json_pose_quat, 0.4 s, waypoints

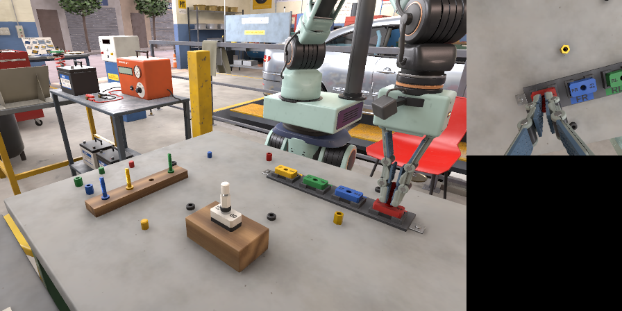R 394 411 933, 0 0 -100, 0 -100 0, 6. Base. Camera 917 512 1201, -67 -63 -39, -68 73 -1
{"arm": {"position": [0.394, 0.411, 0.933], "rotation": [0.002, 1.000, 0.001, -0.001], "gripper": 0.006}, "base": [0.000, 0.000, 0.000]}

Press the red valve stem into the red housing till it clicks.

{"arm": {"position": [0.393, 0.411, 0.917], "gripper": 0.000}}
